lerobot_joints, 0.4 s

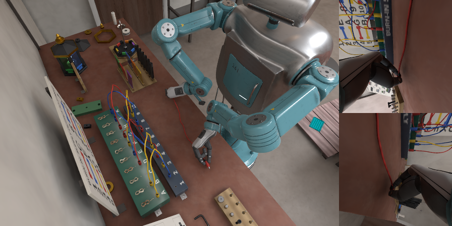R joints 104 8 -134 120 65 -110 114, 377 -218 24, -14 -73 -66, 98 -22 3, 1, tips 15 35 124, 17 58 125, 7 44 64. L joints 103 11 -132 117 44 -104 93, 450 187 24, 12 74 -66, -99 13 -3, 0, tips 14 -36 124, 16 -58 126, 7 -44 65. Torso joints 288. Base. Camera 745 401 890, -28 -48 -83, -85 52 -2
{"right_j1.pos": 103.7, "right_j2.pos": 7.7, "right_j3.pos": -133.5, "right_j4.pos": 120.4, "right_j5.pos": 65.1, "right_j6.pos": -109.8, "right_j7.pos": 114.4, "right_grip.pos": 1, "right_thumb_x.pos": 14.5, "right_thumb_y.pos": 35.3, "right_thumb_z.pos": 124.3, "right_index_x.pos": 16.8, "right_index_y.pos": 57.6, "right_index_z.pos": 125.5, "right_middle_x.pos": 6.6, "right_middle_y.pos": 44.4, "right_middle_z.pos": 63.7, "left_j1.pos": 102.6, "left_j2.pos": 11.0, "left_j3.pos": -132.0, "left_j4.pos": 117.0, "left_j5.pos": 43.8, "left_j6.pos": -104.4, "left_j7.pos": 93.3, "left_grip.pos": 0, "left_thumb_x.pos": 14.4, "left_thumb_y.pos": -36.0, "left_thumb_z.pos": 124.0, "left_index_x.pos": 16.2, "left_index_y.pos": -58.4, "left_index_z.pos": 125.6, "left_middle_x.pos": 6.6, "left_middle_y.pos": -43.9, "left_middle_z.pos": 64.6, "t1.pos": 287.6, "forward.pos": 0.0, "left.pos": 0.0, "turn_left.pos": 0.0}

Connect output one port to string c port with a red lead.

{"right_j1.pos": 116.8, "right_j2.pos": 15.9, "right_j3.pos": -125.5, "right_j4.pos": 124.6, "right_j5.pos": 66.5, "right_j6.pos": -103.3, "right_j7.pos": 107.7, "right_grip.pos": 0, "right_thumb_x.pos": 15.4, "right_thumb_y.pos": 40.0, "right_thumb_z.pos": 123.3, "right_index_x.pos": 16.8, "right_index_y.pos": 52.1, "right_index_z.pos": 123.5, "right_middle_x.pos": 6.6, "right_middle_y.pos": 44.6, "right_middle_z.pos": 64.5, "left_j1.pos": 112.9, "left_j2.pos": 23.3, "left_j3.pos": -125.1, "left_j4.pos": 123.0, "left_j5.pos": 48.1, "left_j6.pos": -95.2, "left_j7.pos": 86.6, "left_grip.pos": 0, "left_thumb_x.pos": 15.4, "left_thumb_y.pos": -41.5, "left_thumb_z.pos": 122.6, "left_index_x.pos": 17.1, "left_index_y.pos": -52.4, "left_index_z.pos": 123.6, "left_middle_x.pos": 6.6, "left_middle_y.pos": -44.9, "left_middle_z.pos": 63.6, "t1.pos": 287.4, "forward.pos": 0.0, "left.pos": 0.0, "turn_left.pos": 0.0}
